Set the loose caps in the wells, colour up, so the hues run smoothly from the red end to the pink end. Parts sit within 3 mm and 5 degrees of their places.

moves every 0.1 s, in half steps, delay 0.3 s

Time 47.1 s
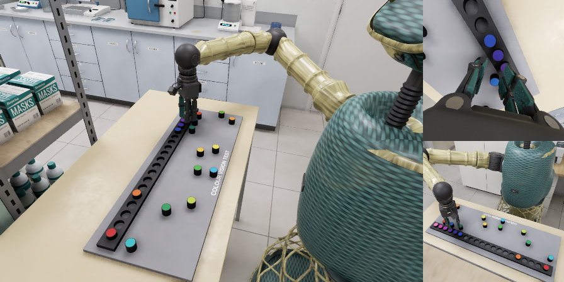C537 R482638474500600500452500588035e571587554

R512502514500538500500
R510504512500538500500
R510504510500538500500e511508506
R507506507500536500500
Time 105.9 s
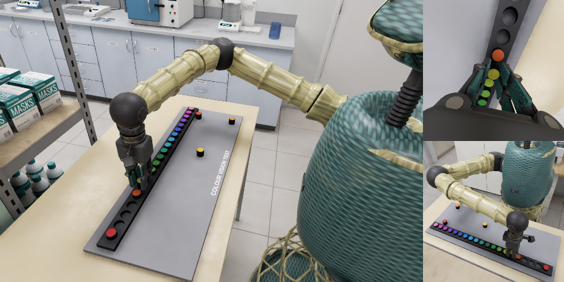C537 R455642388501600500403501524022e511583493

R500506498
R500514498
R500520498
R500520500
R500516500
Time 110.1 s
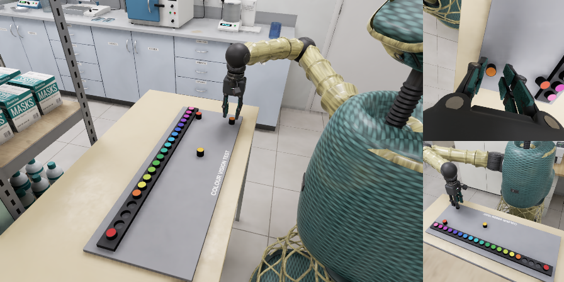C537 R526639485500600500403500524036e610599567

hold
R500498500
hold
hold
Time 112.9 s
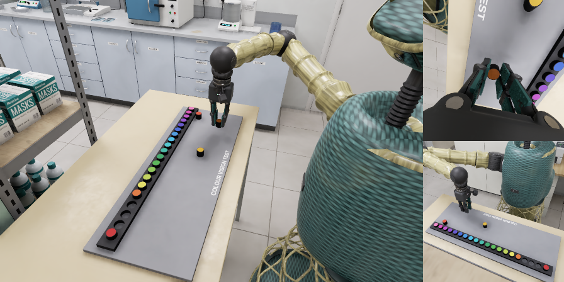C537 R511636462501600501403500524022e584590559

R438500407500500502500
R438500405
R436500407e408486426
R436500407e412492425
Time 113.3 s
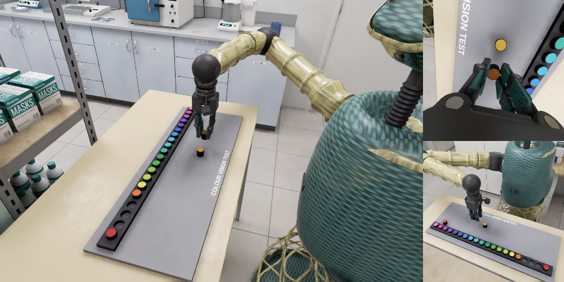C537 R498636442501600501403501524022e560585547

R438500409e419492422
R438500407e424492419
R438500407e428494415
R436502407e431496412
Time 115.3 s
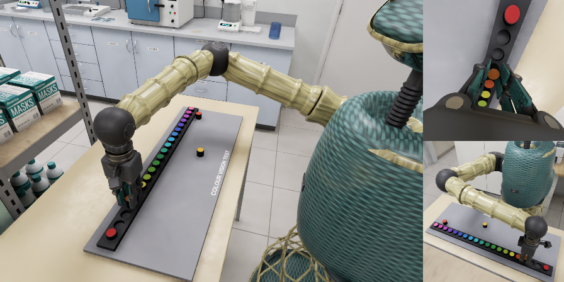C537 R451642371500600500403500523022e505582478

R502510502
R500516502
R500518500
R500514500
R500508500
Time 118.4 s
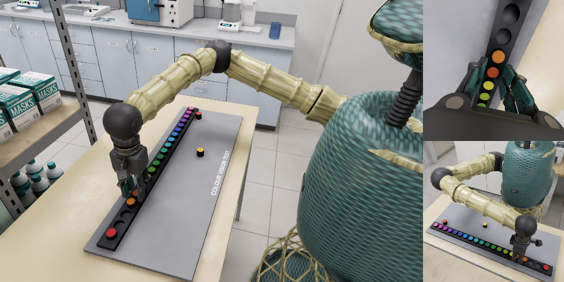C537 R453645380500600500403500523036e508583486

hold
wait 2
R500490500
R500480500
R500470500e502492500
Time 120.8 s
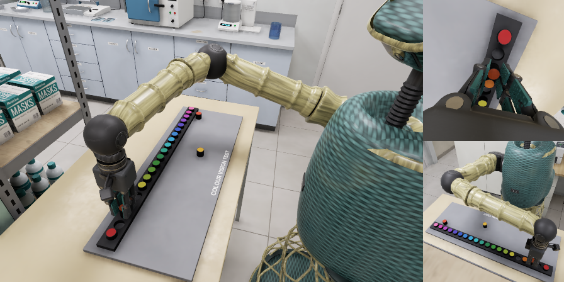C537 R449642363500600500403500523023e503582470

R498514500
R500504500
hold
hold
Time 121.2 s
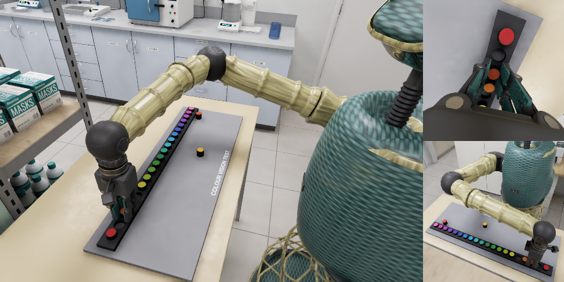C537 R449646363500600500403500523023e503584470

R500500500500500500513
hold
hold
hold
R500498500
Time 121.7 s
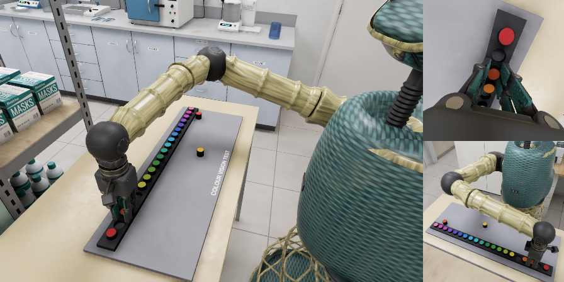C537 R449647363500600500403500523026e503584470

R500486500
R504472503
R515462519
R529464540e518486546
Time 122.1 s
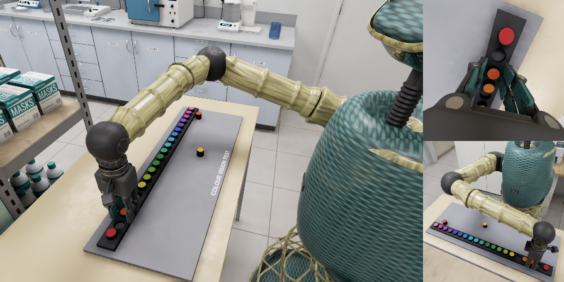C537 R449647363500600500403500523036e503584470

R545476565
R556492582
R562498591
R566500594
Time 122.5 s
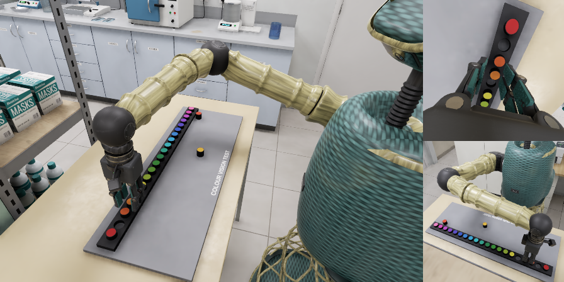C537 R453639369500600500403500523036e505581475

R566500594e551504597
R566500594e554508593
R564500593e560504593
R566498594e566502592
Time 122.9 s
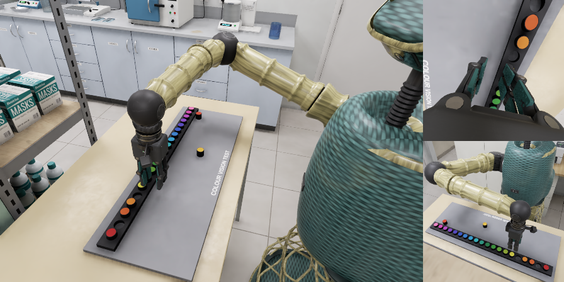C537 R467639389499600500403499523036e514579496

R566498592e569508588
R563500589
R556500582
R552500573
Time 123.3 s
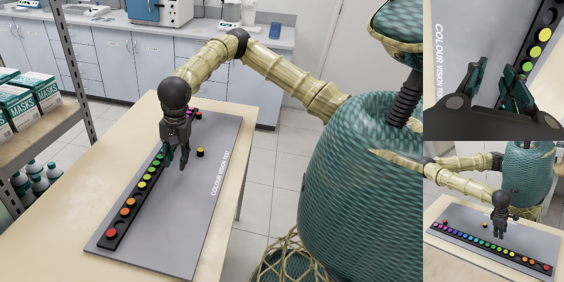C537 R480638409499600500403499523036e527580516

R542504559
R532506547e541516540
R521508530
R513510519500500498500
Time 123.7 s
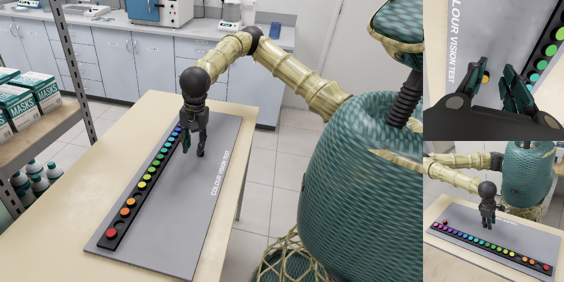C537 R491638424499600500403499523036e542581533

R505508507
hold
hold
hold
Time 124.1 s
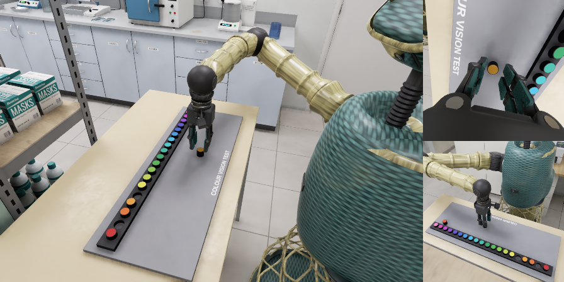C537 R496640432499600500403499523036e549584539

R500512498
R500526498
R500530500
R500522500500500500464
hold
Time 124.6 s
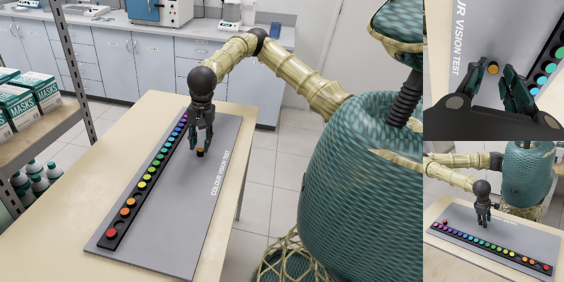C537 R496641432500600500403500523036e549585539

hold
hold
R500488498
R498474498
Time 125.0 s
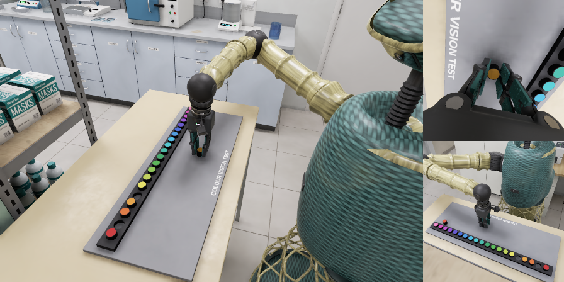C537 R496646432500600500403500523023e548587540

R492460488
R482454476
R464464455e457482459
R447482437e438488442
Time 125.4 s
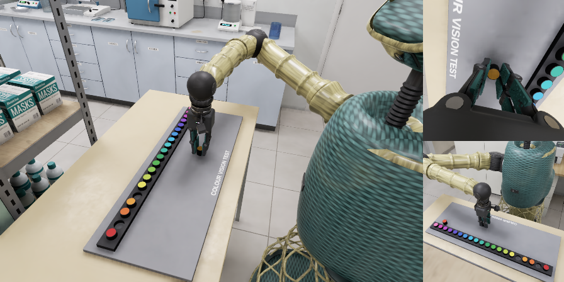C537 R496644432500600500403500523022e548585539

R437494425e429490432
R435498421e428494426
R435500421
R435502421
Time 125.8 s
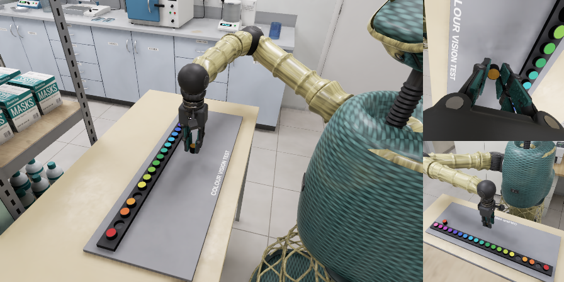C537 R489636423500600500403500523022e540581531

R433500420
R435500423
R437500425e448502419
R440502428e453508424
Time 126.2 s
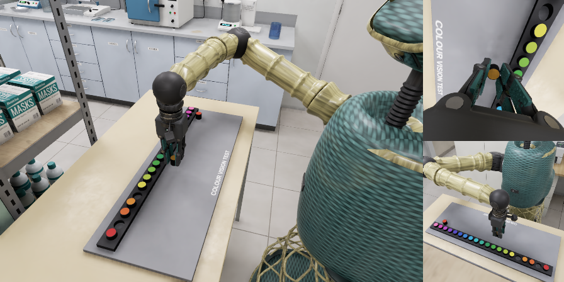C537 R477636408501600501403501523022e525579514

R445504435
R453508445
R465516461
R475524473
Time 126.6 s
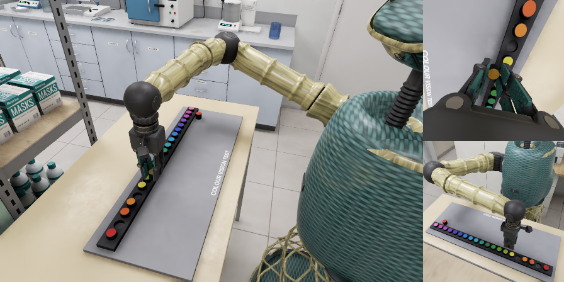C537 R461636390501600500403501523022e514579497

R486524487
R497518495
R500508498
R500502500
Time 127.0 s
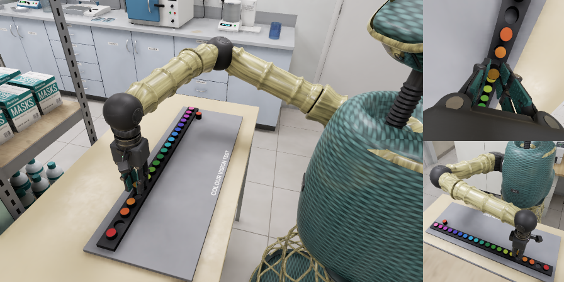C537 R454639381501600500403501523022e509581486

hold
R500500500
hold
R500508500
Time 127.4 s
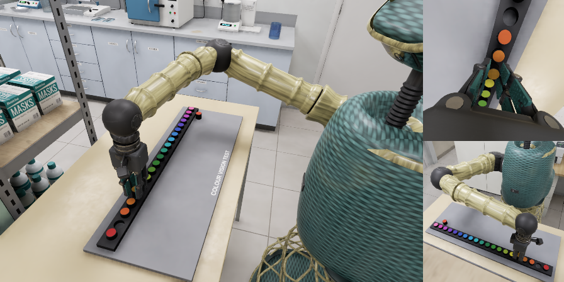C537 R453642380500600500403500523022e508582486

R500516500
R502520500
R502518500
R500512500
hold
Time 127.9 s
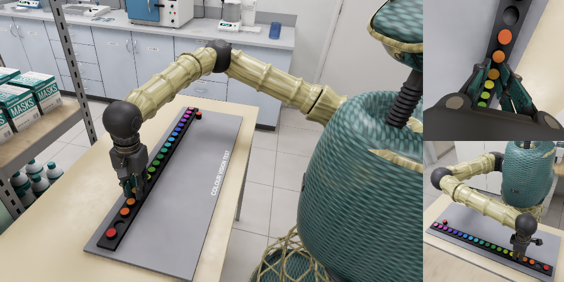C537 R453644380500600500403500523022e508583486

hold
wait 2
R500502500500500500513
hold
hold
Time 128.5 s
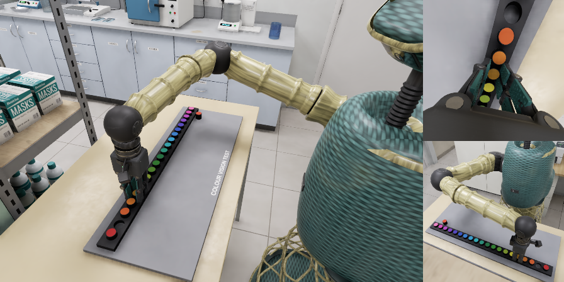C537 R453646380500600500403500523022e508584486

hold
R502492500
R500480500
R504468509500498500500
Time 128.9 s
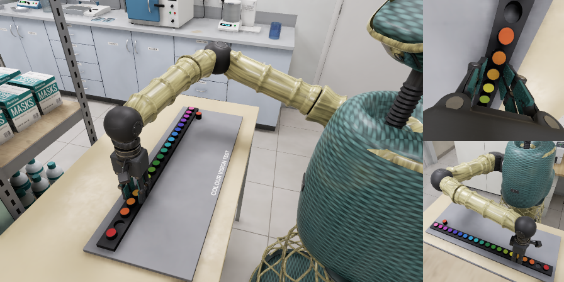C537 R453647380500600500403500523036e508584486

R511464527500492500500
R519470552500486500500
R527484576500482500500e534504571
R532494589500478500500e540510581
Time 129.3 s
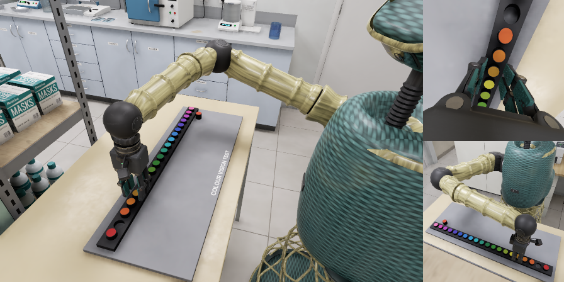C537 R453644380500600500403500523036e509582487

R533500598500474498500e547516588
R535498598500472498500
R535500598500470498500
R534498600502468498500
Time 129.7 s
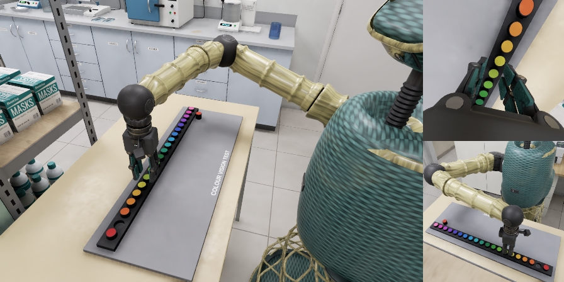C537 R458639395500600500400500510036e516582501

R534498600502466498500
R535498598500464498500e565520577
R535500598500462498500e567526576
R533500598500462500500e570522570
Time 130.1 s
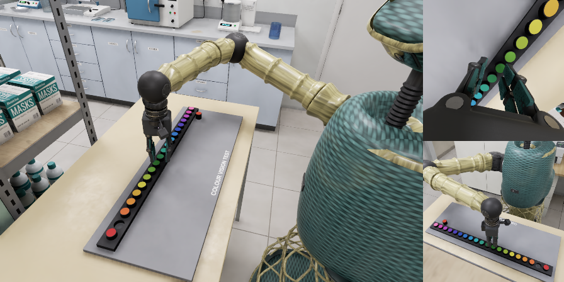C537 R466639417500600500401500487036e528585519

R535500598500462500500e575518567
R535498598500462498500e576520563
R535500598502460498500e575522557
R533500598502462498500e576522553
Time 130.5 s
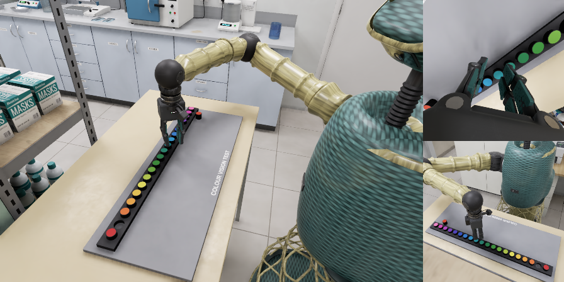C537 R473639438500600500408500460036e542589536

R533498598500464498500
R533496598500464500500
R533500594500466500500
R531500587502470498500
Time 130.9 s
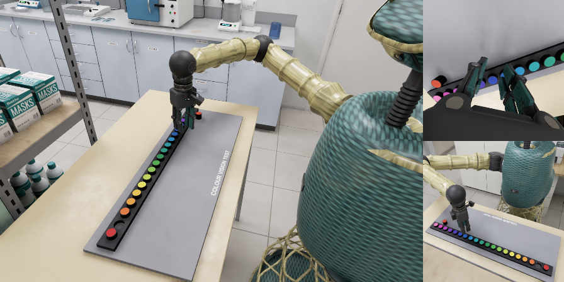C537 R481639460500600500423500436036e559594549

R527500576502472498500e562520528
R523500561500474500500
R519502550500478500500
R511504537502480500500
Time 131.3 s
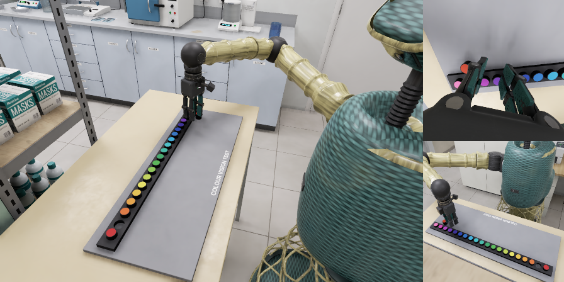C537 R488639481500600500442500419036e577597558

R506510523502484500500
R504510511500490498500
R502504502500496498500
hold
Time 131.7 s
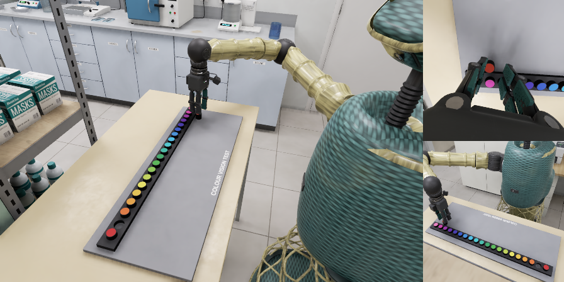C537 R492639492500600500457500410036e587600562

R500498498
hold
hold
R498516500
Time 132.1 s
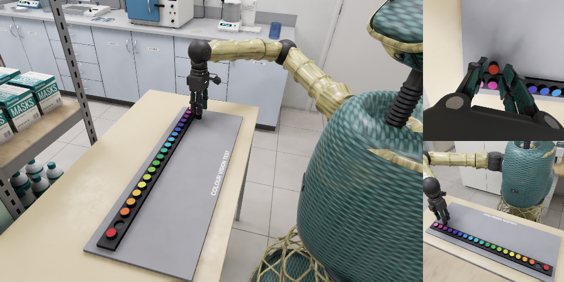C537 R492640494500600500462500408036e588601562

R498530500
R500532500
R500524498500500502464
R500512498
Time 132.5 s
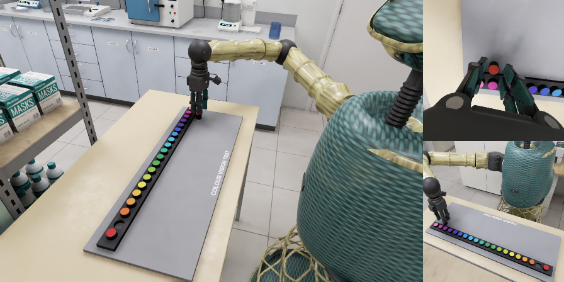C537 R492641494500600500461501408036e588601563

hold
hold
hold
hold
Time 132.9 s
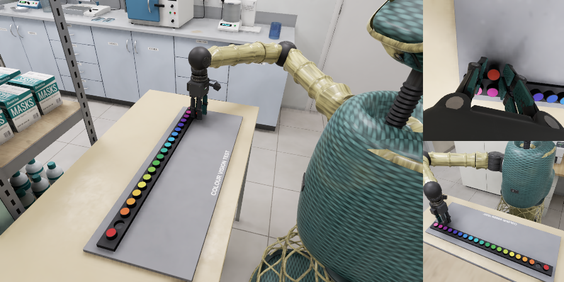C537 R492647494500600500461500408036e589603563

hold
hold
hold
R500484498
